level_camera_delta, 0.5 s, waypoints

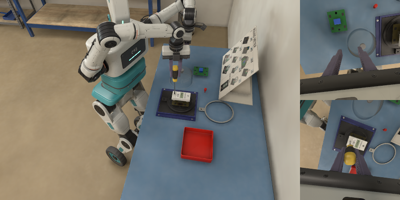R 92 821 907, 1 100 0, 100 -1 -1, 29. L 178 878 1149, 0 100 0, -20 0 -98, 50. Base. Camera 1057, -4 75 67, 100 5 0

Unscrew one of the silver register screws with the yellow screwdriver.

R502505499499403500471 L500500500 B500500500
